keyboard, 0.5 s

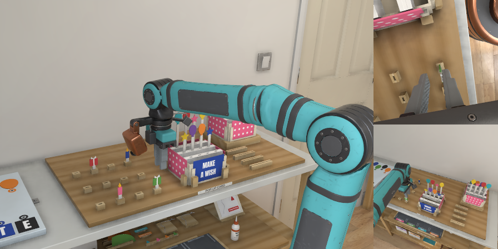R -61 543 1106, 1 100 1, 53 0 -85, 21. Base. Camera 654, 1 35 94, 100 -4 0

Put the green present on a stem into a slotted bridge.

> a3 f20 s5 q1 z3
